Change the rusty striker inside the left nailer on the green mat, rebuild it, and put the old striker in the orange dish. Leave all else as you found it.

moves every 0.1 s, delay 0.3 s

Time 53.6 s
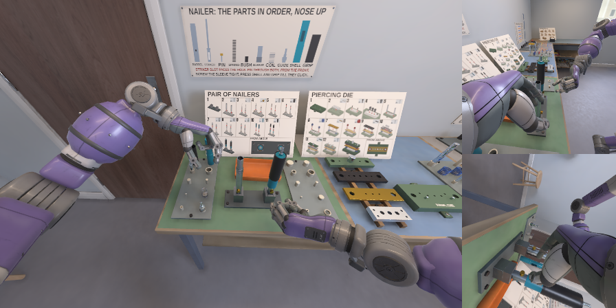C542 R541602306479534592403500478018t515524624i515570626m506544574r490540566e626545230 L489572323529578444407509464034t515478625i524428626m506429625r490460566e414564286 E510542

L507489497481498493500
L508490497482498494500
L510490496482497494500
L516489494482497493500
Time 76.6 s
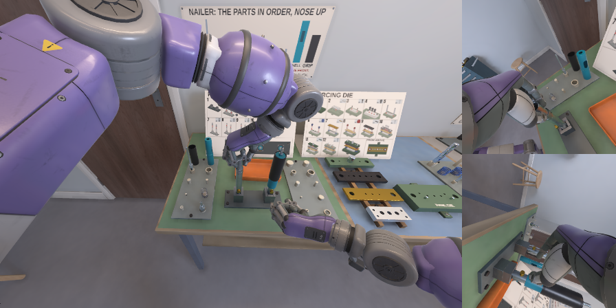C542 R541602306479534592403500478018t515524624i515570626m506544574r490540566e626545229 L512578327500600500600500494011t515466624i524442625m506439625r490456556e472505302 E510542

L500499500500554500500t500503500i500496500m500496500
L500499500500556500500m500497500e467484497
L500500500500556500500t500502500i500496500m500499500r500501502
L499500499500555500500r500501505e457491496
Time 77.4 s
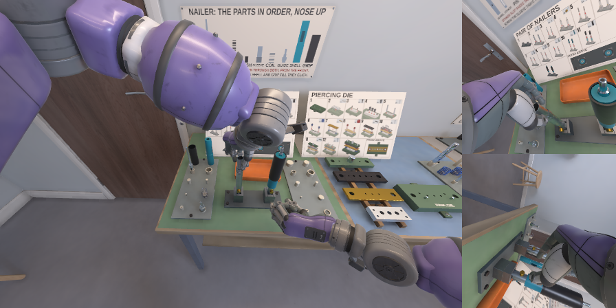C542 R541602306479534592403500477018t515524624i515570626m506544574r490540566e625545230 L512578327500600500518500402021t515471624i524435625m506435625r490458560e447498300 E510542

L499500501500550499500r500501503
L499500501499545499500r500501502
L499500501499541499500e482502493
L500500502499536499500e488505497
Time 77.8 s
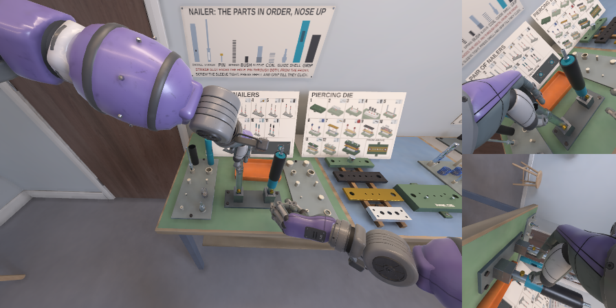C542 R541601306479534592403500477018t515524624i515570626m506544574r490540566e626545229 L512578326499600500445500416021t515471624i524435625m506435626r490459565e429500296 E510542

L500499503500533499500e487523503
L500500502500533500500e486542508
L500500501500537500500e490554511
L500500500500541500500e500551511
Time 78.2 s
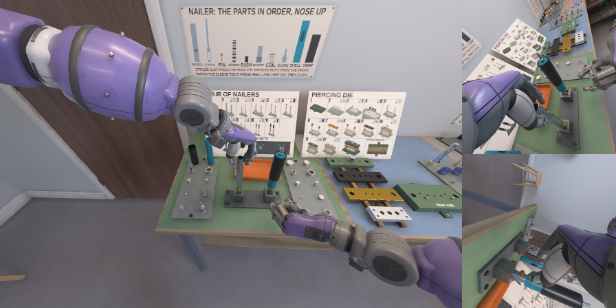C542 R541602306479534592403500478018t515524624i515570626m506544574r490540566e625545229 L512578326500600500410500456021t515471624i524435625m506435626r490460566e423504295 E510542

L499501501500545499500
L500501500500550500500
L501501500500555500500e540516517
L501500500500557500500
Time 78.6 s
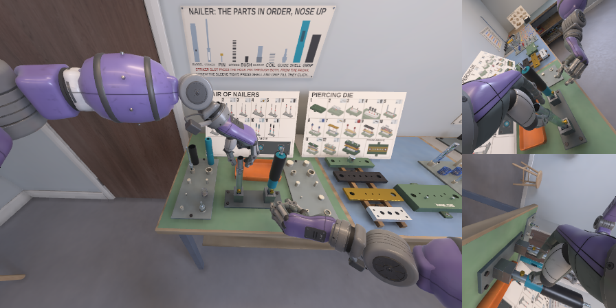C542 R541602306479534592403500478018t515524624i515570626m506544574r490540566e626545229 L511577327500600500401500512021t515471624i524435625m506435626r490460566e422523300 E510542

L501500500500557500500
L500501500500556501500e557497511
L500501500501557502500
L500499501502556501500e553491502
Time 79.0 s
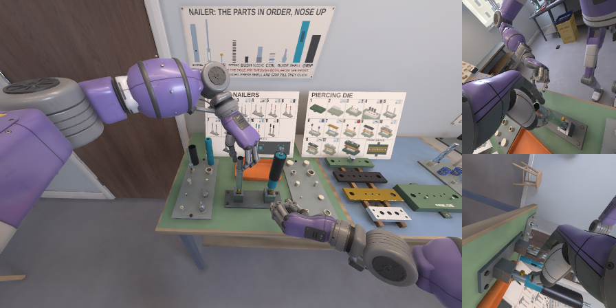C542 R541602306479534592403500478018t515524624i515570626m506544574r490540566e625545229 L512578326501600500438501579021t515471624i524435625m506435626r490460566e440530306 E510542

L501500500501557501500e550489498
L500500501502556502500e543483496
L500500501502549502500e532481495
L500498501502527502500
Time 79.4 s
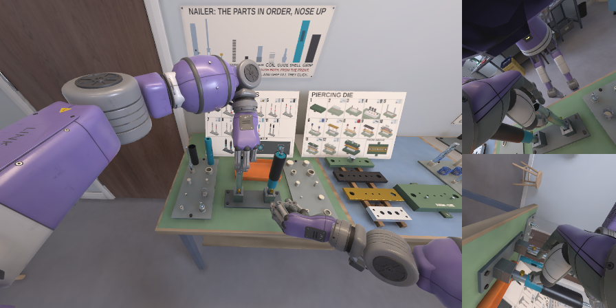C542 R541602306479534592403500478018t515524624i515570626m506544574r490540566e626546229 L512578326502600499504501600021t515471624i524435625m506435626r490460566e457528308 E510542

L499499501
hold
hold
L500500500500500500500
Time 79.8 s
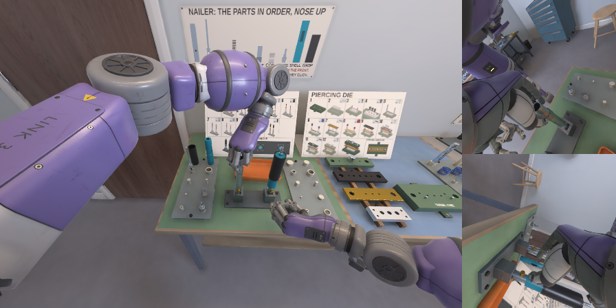C542 R541602306479534592403500477018t515524624i515570626m506544574r490540566e625545229 L512577326500600500555500583021t515471624i524435625m506435626r490460566e469522306 E510542

Lt500498500i500502500m500502500
Lt500495500i500505500m500505500
Lt500495500i500505500m500506500
Lt500495500i500506500m500506500
Lt500500499i500506500m500506500
